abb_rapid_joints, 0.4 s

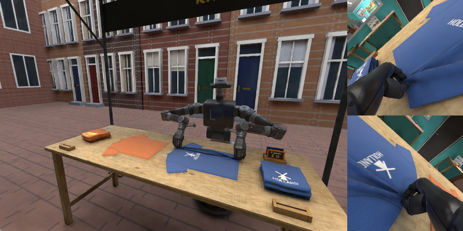R joints 81 55 -77 118 -133 76 -115, 521 -212 15, 1 0 -100, 100 -1 1, 0, tips 16 44 121, 19 60 125, 3 59 125, -13 54 122, -28 56 109. L joints 70 52 -63 117 44 -81 59, 522 209 15, 1 0 -100, -100 0 -1, 0, tips 18 -47 121, 19 -61 125, 3 -56 124, -13 -54 122, -28 -56 109. Torso joints 184. Base. Camera 1614 241 545, -88 -41 -22, -42 91 0
T_ROB_R: MoveAbsJ [81.2,55.3,-76.7,117.6,-133.2,75.5,-115.3], vmax, fine, tool0;
T_ROB_R: g_MoveTo 0.3;
T_ROB_R: Set_thumb [16.0,44.2,121.5];
T_ROB_R: Set_index [19.0,60.0,125.2];
T_ROB_R: Set_middle [3.2,58.9,124.8];
T_ROB_R: Set_ring [-12.5,54.1,121.6];
T_ROB_R: Set_little [-28.0,56.1,109.3];
T_ROB_L: MoveAbsJ [70.0,52.2,-62.7,117.3,43.6,-80.9,58.9], vmax, fine, tool0;
T_ROB_L: g_MoveTo 0.0;
T_ROB_L: Set_thumb [18.3,-46.7,120.9];
T_ROB_L: Set_index [19.2,-61.1,125.5];
T_ROB_L: Set_middle [3.1,-56.1,124.3];
T_ROB_L: Set_ring [-12.6,-53.8,121.8];
T_ROB_L: Set_little [-28.0,-55.7,109.1];
Set_torso [183.6];
Set_base [0.0,0.0,0.0];

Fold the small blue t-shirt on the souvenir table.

T_ROB_R: MoveAbsJ [82.1,55.1,-76.3,116.9,-131.6,76.3,-116.3], vmax, fine, tool0;
T_ROB_R: g_MoveTo 0.0;
T_ROB_R: Set_thumb [20.9,78.1,100.3];
T_ROB_R: Set_index [19.9,35.0,114.0];
T_ROB_R: Set_middle [4.7,47.6,119.5];
T_ROB_R: Set_ring [-12.5,53.4,121.5];
T_ROB_R: Set_little [-28.0,55.1,109.3];
T_ROB_L: MoveAbsJ [71.0,51.9,-62.3,116.6,45.0,-81.8,58.0], vmax, fine, tool0;
T_ROB_L: Set_thumb [21.4,-78.7,99.9];
T_ROB_L: Set_index [19.8,-34.9,114.1];
T_ROB_L: Set_middle [5.1,-45.9,119.1];
T_ROB_L: Set_ring [-12.6,-52.8,121.8];
T_ROB_L: Set_little [-27.0,-54.7,109.1];
Set_base [-0.1,0.0,0.0];
